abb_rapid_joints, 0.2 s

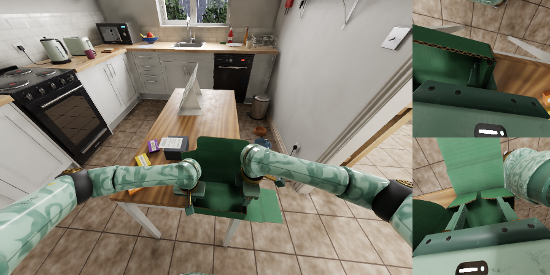R joints 68 32 -82 110 100 -111 22, 409 -114 81, 0 -1 -100, -100 0 0, 67. L joints 60 28 -84 106 84 -104 109, 396 91 17, 5 0 -100, 2 100 0, 9. Torso joints 315. Base. Camera 156 8 596, 73 7 -68, 10 -100 0
T_ROB_R: MoveAbsJ [68.1,32.4,-82.0,110.3,99.8,-111.3,22.2], vmax, fine, tool0;
T_ROB_R: g_MoveTo 67.2;
T_ROB_L: MoveAbsJ [59.8,28.4,-84.4,105.9,84.4,-104.2,108.5], vmax, fine, tool0;
T_ROB_L: g_MoveTo 8.8;
Set_torso [315.0];
Set_base [0.0,0.0,0.0];

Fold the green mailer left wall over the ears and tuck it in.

T_ROB_R: MoveAbsJ [67.3,32.3,-81.9,109.7,98.7,-110.6,21.3], vmax, fine, tool0;
T_ROB_R: g_MoveTo 67.6;
T_ROB_L: MoveAbsJ [59.9,28.4,-84.4,105.8,84.6,-104.2,108.6], vmax, fine, tool0;
T_ROB_L: g_MoveTo 0.1;
Set_base [0.0,-0.1,0.0];
